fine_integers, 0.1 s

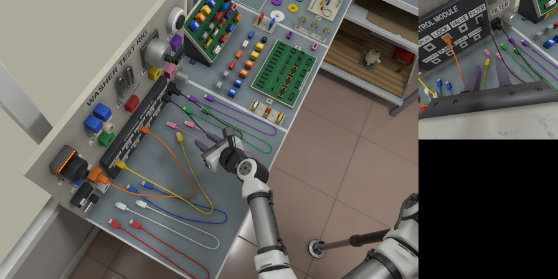R 770 130 147, 81 -10 -58, -12 -99 0, 33. Camera 544 465 1095, 21 -34 -92, -72 -69 9
76980,12971,14656,27324,-1662,14177,3278

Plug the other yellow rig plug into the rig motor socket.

80194,13128,11156,27199,-2012,14111,2979
